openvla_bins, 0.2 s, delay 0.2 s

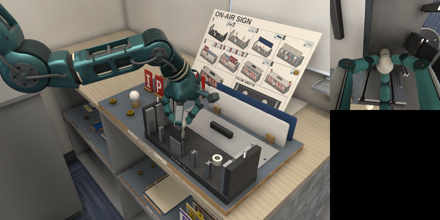R 43 32 753, -1 80 60, -93 21 -29, 29, tips 0 -23 152, 19 11 151, -20 12 152. Base. Camera 555, -6 -82 -57

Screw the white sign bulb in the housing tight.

127 126 126 124 91 103 56 128 127 128 130 129 128 126 129 128 128 128 128
